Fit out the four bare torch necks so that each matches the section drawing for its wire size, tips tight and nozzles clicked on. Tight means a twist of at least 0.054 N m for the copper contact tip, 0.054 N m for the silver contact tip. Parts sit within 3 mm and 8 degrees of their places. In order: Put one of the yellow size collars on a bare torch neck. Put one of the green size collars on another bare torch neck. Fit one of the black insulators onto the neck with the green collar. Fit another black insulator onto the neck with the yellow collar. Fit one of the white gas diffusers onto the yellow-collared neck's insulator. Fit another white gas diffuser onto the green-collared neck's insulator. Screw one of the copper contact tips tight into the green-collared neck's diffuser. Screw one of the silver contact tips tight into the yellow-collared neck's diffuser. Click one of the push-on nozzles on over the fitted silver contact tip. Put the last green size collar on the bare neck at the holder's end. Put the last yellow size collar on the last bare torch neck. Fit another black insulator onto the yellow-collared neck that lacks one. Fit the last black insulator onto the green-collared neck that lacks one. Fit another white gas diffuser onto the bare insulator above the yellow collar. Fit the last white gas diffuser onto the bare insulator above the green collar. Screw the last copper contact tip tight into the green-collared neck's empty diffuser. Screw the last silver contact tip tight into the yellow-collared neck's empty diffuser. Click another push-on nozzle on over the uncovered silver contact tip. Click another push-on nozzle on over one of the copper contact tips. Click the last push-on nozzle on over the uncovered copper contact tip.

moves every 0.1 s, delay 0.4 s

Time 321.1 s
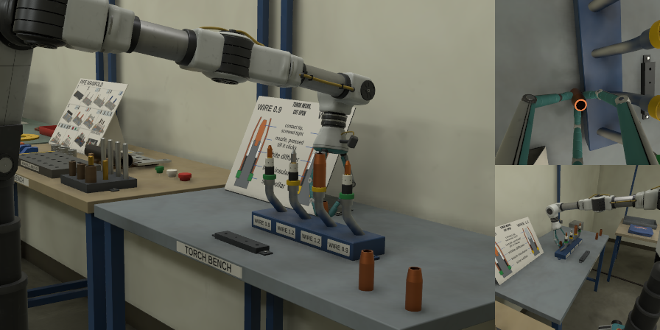C510 R547610723488597480401488499022t500483698i515510699m485509699e490517679

R496449498501499500500
R494436497503499499500t500522492i470481486m531483486
R491428495506498498500t500525491i467479483m534482483
R487425491508497497500t500528489i463477480m538480480
R483426487509497496500m537479481
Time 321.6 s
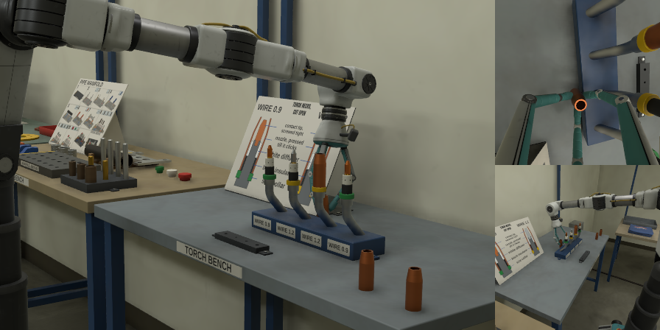C510 R547605722489597480401488499022t500483698i515510699m485509699e492514676

R476431482509497496500
R470438478509497496500i462478480
R466450476507498497500
R466461476505498498500
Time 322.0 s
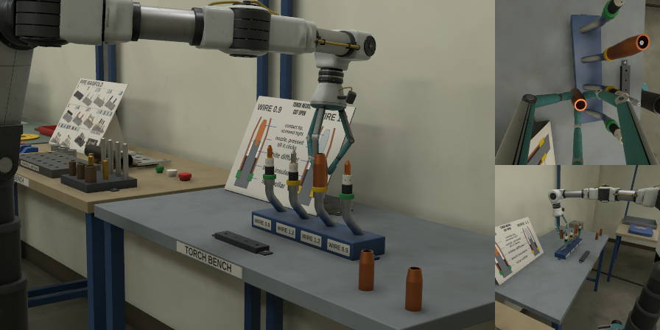C510 R546581721492599485400491496021t500484698i516509699m486509699e499502659

R470474480503498499500
R475486484502499499500
R483497490
R490505495501500500500
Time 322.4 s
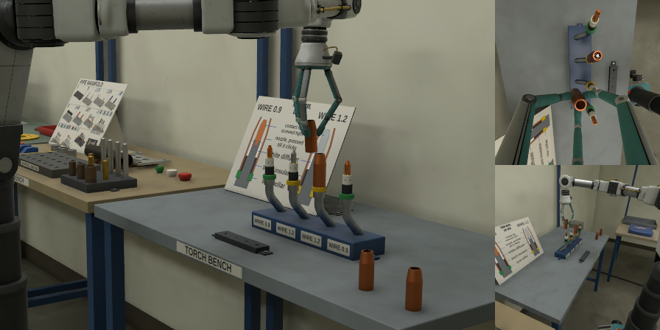C510 R537559715498600496400498492021t500484698i516509699m486509699e501493636

R496506499
R498503500500500501500
hold
hold
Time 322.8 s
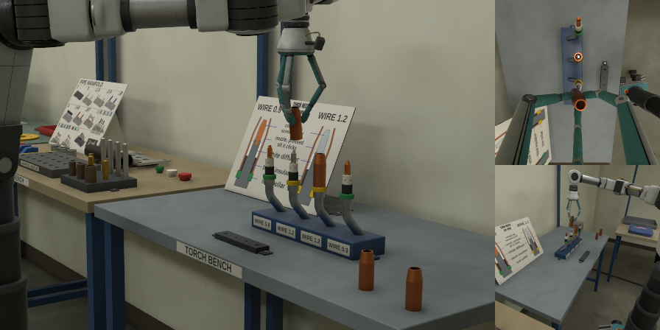C510 R529553709501600500400501491021t500484698i516509699m486509699e500492625

hold
hold
hold
hold
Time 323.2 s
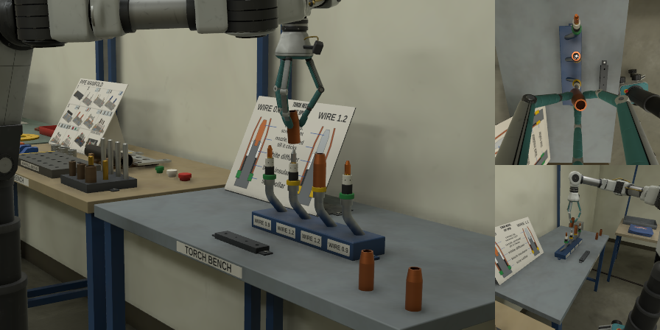C510 R528555708500600500400500491021t500484698i516509699m486509699e500493624

hold
R500499501
hold
R500499501
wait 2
R499499500499500500500t500527490i461479480m536478481
R500505503492500504500e502498523
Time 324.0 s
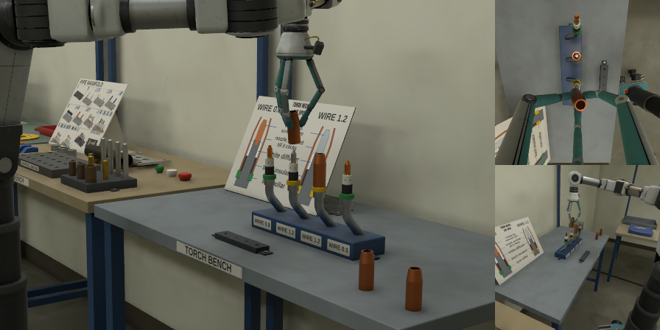C510 R528555709500600500400500491021t500484698i516509699m486509699e500493625

R502511505485500508500e504499545
R501514507486500508500e503501541
R500515504
R498514500i463477480m538480481
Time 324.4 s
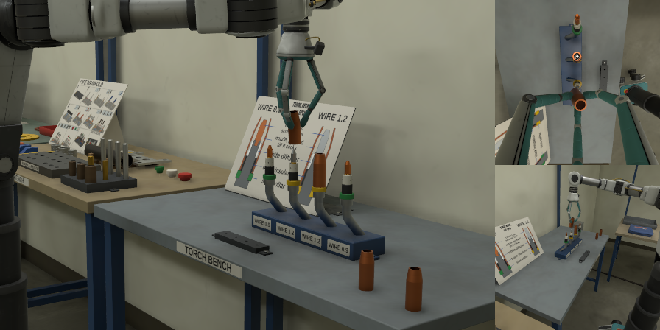C510 R529556709499600499400499491021t500484698i515510699m486508699e500493625

R497515497
R498516499
R499517501
R499516501
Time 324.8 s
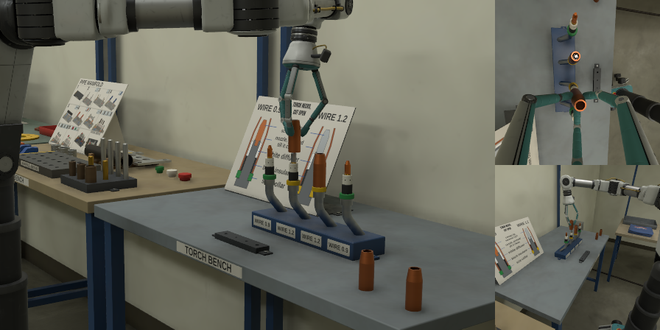C510 R529561710491598485401490492021t500484698i514510699m485508699e501493637

R498515500
R498513500
R498513500
R498512500
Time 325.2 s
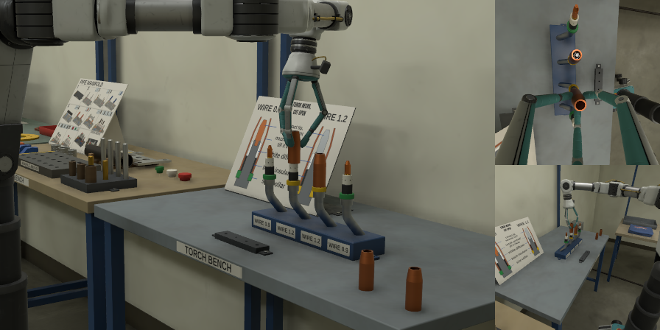C510 R529568709491598485401490491021t500483698i515509699m486508699e501495637

R498512500
R498513500
R499515500
R499516499
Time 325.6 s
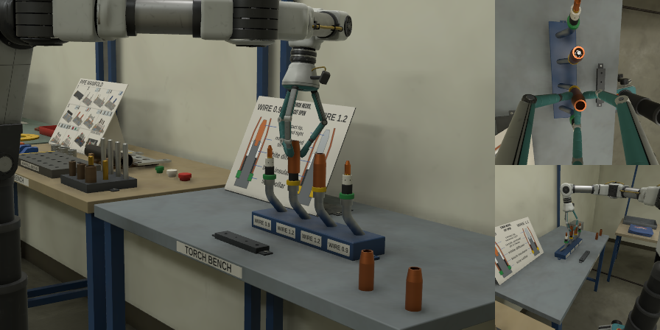C510 R529573709491598485401490491021t500484698i515509699m486508699e501497637

R498513500
R498509500
hold
hold
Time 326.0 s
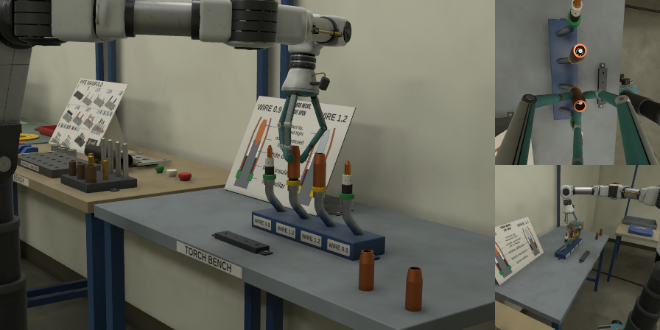C510 R529576709492599485401490492021t500484698i515509699m486509699e501499638

R498503500
R498499500
R498496500
R498495500
R498495500
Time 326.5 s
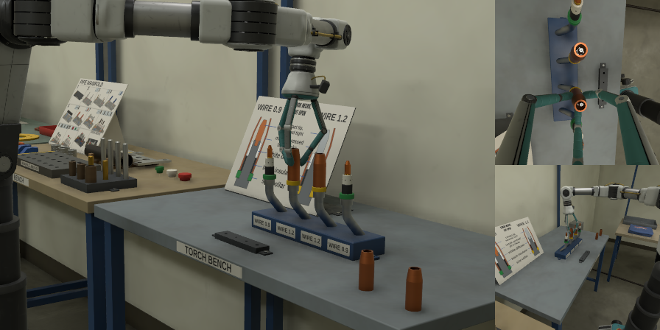C510 R529578709492599485401490492021t500484698i516509699m487509698e501500638

R498495500
hold
hold
R498498500
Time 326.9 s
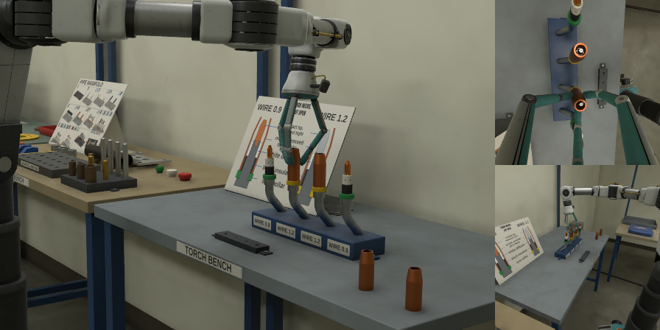C510 R529577709491599485401490491021t500484698i516509699m486509698e501500638

hold
Rt500526490i461478479m536478481
hold
hold
hold
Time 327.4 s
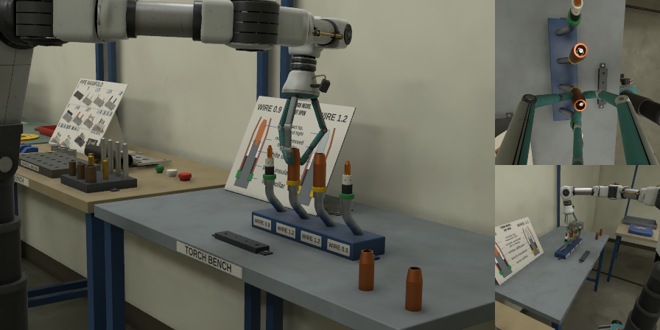C510 R529577709491599485401490491021t500484698i516509699m486509699e501499637

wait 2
R498497500t500519494i472484487m526484488
R498496500500499500500t500505498i491495497m508495497
Rt500499500i501500500m499500500
R498496500t500499500i501501500m499501500
Rt500499500i501501500m499501500
R498496500t500498500i501501500m499501500
R498491500t500497500i502501500m498502500
R498482500t500498500m499501500
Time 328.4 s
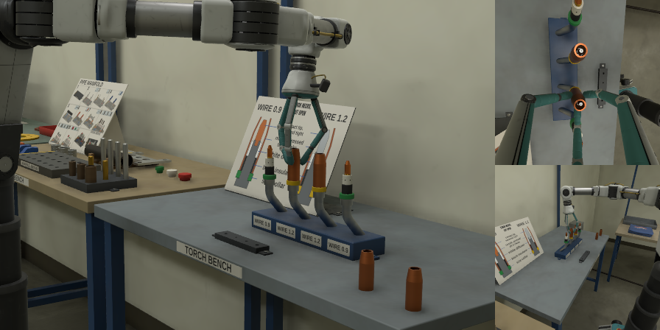C510 R529577709491599485401490490025t500481698i517510700m484509699e501499637

R499471498t500498500i503502500m496502500
R500463493500501499500t500498500
R504465481t500498501
R508474468t500498501
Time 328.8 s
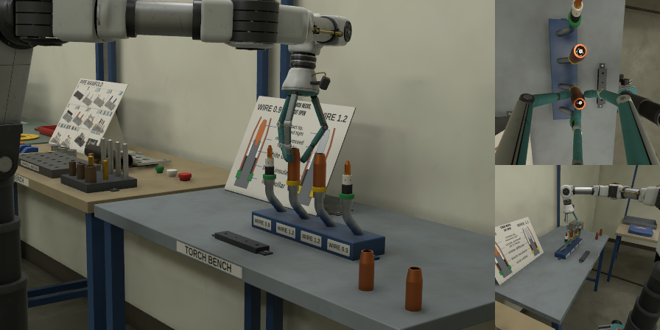C510 R529575709491599485401490490030t500479699i519511700m482511699e501499637

R513488452501500499500
R516500440502500499500m499500500
R518511433503500499500
R519517431503500499500
